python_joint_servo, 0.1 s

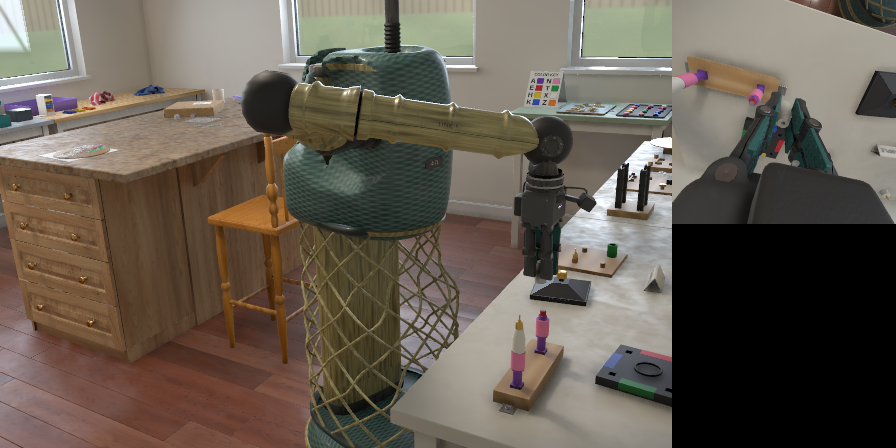R joints 116 51 62 104 -76 -79 -149, 739 -278 166, 0 1 -100, -28 96 1, 17. Torso joints 639. Base. Camera 1441 -1271 655, -76 57 -32, 62 79 -5
arm.servo_j([2.021, 0.891, 1.088, 1.813, -1.320, -1.386, -2.597])
arm.gripper.move(0.017)
torso.move(0.639)
base.move(0.000, 0.000, 0.000)

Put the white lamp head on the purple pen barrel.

arm.servo_j([2.003, 0.915, 1.093, 1.761, -1.340, -1.402, -2.755])
arm.gripper.move(0.000)
